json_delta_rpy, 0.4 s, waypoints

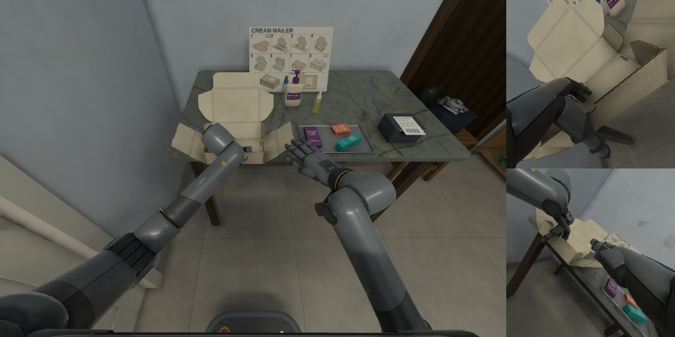R 499 -146 856, 36 15 -92, 85 36 39, 28, tips 58 103 74, 33 143 97, 6 153 101, -22 145 97. L 663 100 766, 4 8 -100, -100 -2 -4, 96, tips 17 13 122, 29 -106 123, 6 -101 125, -18 -107 121. Base. Head 0 50. Camera 123 1 1333, 65 0 -76, 0 -100 0

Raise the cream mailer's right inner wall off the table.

{"right": {"position": {"x": 2.2, "y": -0.4, "z": -1.8}, "rotation": {"roll": 0.1, "pitch": -0.3, "yaw": 0.1}, "thumb": {"thumb_x": 0.5, "thumb_y": 0.0, "thumb_z": 0.1}, "index": {"index_x": 0.1, "index_y": 0.0, "index_z": 0.0}, "middle": {"middle_x": 0.0, "middle_y": 0.5, "middle_z": 0.2}, "ring": {"ring_x": 0.5, "ring_y": -0.5, "ring_z": -0.3}}, "left": {"position": {"x": 29.5, "y": -26.0, "z": -9.8}, "rotation": {"roll": -0.3, "pitch": 2.9, "yaw": -0.2}, "thumb": {"thumb_x": 0.2, "thumb_y": -0.3, "thumb_z": 0.3}, "index": {"index_x": 0.5, "index_y": -0.6, "index_z": 0.5}, "middle": {"middle_x": 0.0, "middle_y": 2.3, "middle_z": 2.7}, "ring": {"ring_x": -0.3, "ring_y": 0.0, "ring_z": 0.0}}, "head": {"pan": 0.0, "tilt": -0.1}}
